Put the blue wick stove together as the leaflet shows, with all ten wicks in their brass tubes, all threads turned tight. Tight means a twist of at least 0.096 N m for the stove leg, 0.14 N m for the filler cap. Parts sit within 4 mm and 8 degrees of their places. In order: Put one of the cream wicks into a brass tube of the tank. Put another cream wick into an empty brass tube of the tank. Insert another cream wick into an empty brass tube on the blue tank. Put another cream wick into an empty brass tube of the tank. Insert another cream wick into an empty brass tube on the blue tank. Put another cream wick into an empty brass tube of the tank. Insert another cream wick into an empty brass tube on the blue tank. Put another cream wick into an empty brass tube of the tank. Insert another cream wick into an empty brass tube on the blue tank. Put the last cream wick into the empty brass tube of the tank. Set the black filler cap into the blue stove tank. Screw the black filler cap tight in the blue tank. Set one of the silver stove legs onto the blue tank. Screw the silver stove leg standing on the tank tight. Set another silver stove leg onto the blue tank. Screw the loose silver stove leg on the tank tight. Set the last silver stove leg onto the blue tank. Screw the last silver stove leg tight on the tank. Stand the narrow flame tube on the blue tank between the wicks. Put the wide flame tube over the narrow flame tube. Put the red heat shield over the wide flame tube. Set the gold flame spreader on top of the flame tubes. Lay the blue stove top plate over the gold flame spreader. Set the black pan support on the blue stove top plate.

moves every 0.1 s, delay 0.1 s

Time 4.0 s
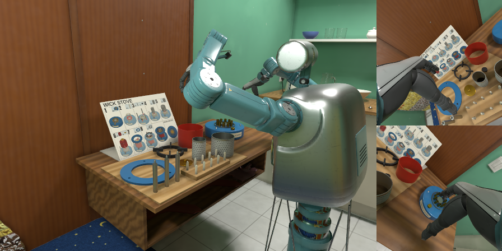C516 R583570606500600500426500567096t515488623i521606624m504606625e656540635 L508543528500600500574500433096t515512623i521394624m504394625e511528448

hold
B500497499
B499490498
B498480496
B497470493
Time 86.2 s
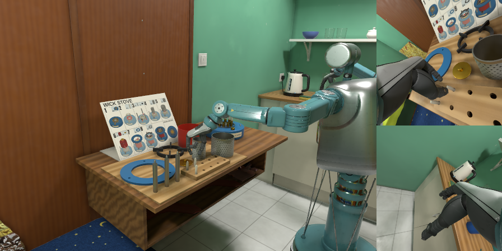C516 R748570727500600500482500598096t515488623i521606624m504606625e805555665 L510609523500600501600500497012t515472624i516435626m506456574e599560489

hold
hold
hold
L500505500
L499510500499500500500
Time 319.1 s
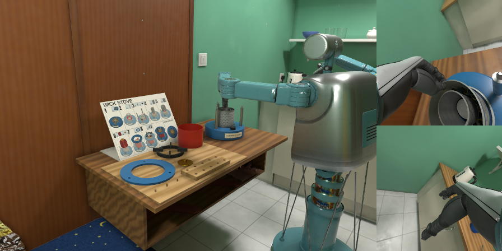C516 R723561716500600500488500599096t515488623i521606624m504606625e778539647 L560591667503600496494496400000t515459623i524450625m506449624e551546574

L500500500
hold
hold
Lt502478490i496512495m499510495
L500499501t500499500i500501500m500501500
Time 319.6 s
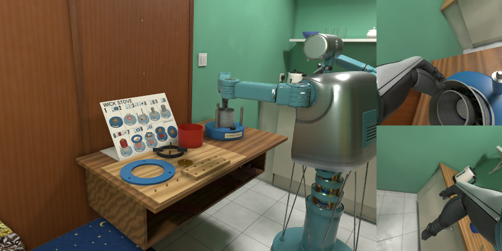C516 R723561716500600500488500599096t515488623i521606624m504606625e778539647 L560592667503600496494496400000t515459623i524450625m506449624e551546574

Lt500501500i500499500m500499500
Lt500501500i500498500m500498500
L500496500t500501499i500498499m500498499
L500491500t500501499i500498499m500497499
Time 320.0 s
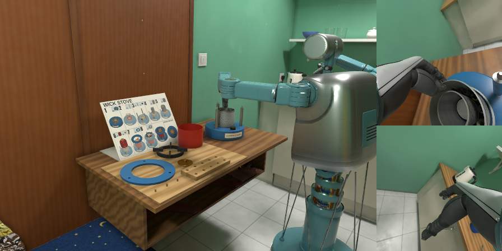C516 R723561716500600500488500599096t515488623i521606624m504606625e778539647 L560591668503600496494496400000t515463624i524448625m507447625e551546574

L500490500t500502499i500498499
L500493500t500501500i500498500
L500496500t500500501i500497501m500498501
Lt500500501i500497501
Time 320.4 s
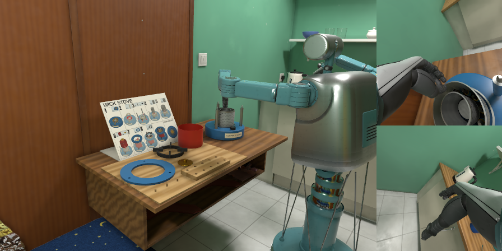C516 R723561716500600500488500599096t515488623i521606624m504606625e778539647 L560588668503600496494496400005t515464623i524446624m507444624e551545574

hold
hold
hold
L500492500
L499484499500499500500t500503500i499496500m500496500
